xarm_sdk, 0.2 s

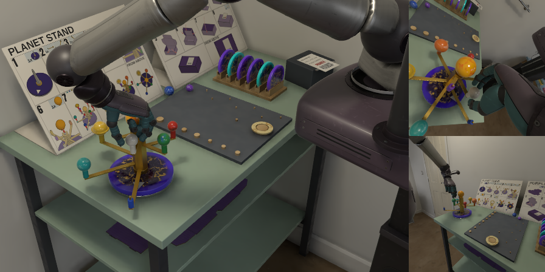R 441 338 164, 1 0 -100, -22 -97 0, 31, tips 15 24 124, 24 70 126, 6 70 125, -10 41 63, -21 40 57. Base. Camera -308 833 764, 60 -57 -56, -69 -72 0
arm.set_servo_cartesian([440.6, 337.7, 164.3, 179.9, -0.3, -12.9])
arm.set_gripper_position(278)
arm.move_thumb(14.7, 23.6, 124.4)
arm.move_index(23.9, 70.2, 125.6)
arm.move_middle(6.2, 69.8, 125.5)
arm.move_ring(-9.7, 40.7, 62.9)
arm.move_little(-21.0, 39.9, 57.3)
base.move(0.0, 0.0, 0.0)

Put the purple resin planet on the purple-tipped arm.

arm.set_servo_cartesian([442.8, 324.6, 202.3, 180.3, 0.0, -11.5])
arm.set_gripper_position(342)
arm.move_thumb(14.8, 20.7, 124.3)
arm.move_index(23.9, 73.9, 125.6)
arm.move_middle(6.1, 74.3, 125.5)
arm.move_ring(-9.8, 40.7, 64.8)
arm.move_little(-21.1, 39.4, 57.7)
base.move(0.0, -0.1, 0.0)
